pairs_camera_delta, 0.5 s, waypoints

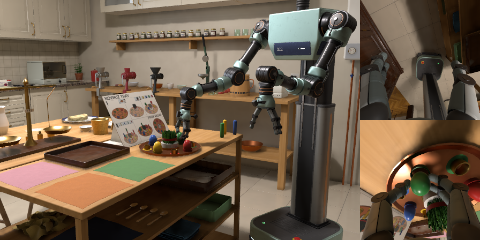R 3 88 1884, -17 98 8, 50 15 -85, 34, tips 0 -26 145, 12 25 146, -12 25 146. L 368 35 1509, 0 98 18, -57 -14 81, 126, tips 0 75 145, 12 -74 147, -12 -74 147. Base. Camera 1226, 0 -98 -18

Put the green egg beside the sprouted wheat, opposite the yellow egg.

R: position x=+2 y=+2 z=+2 grip=-15 thumb thumb_x=+0 thumb_y=+8 thumb_z=-2 index index_x=+0 index_y=-6 index_z=-1 middle middle_x=+0 middle_y=-7 middle_z=-2 | L: position x=+0 y=+0 z=+0 | base forward=+0 left=+0 turn_left=+0.0
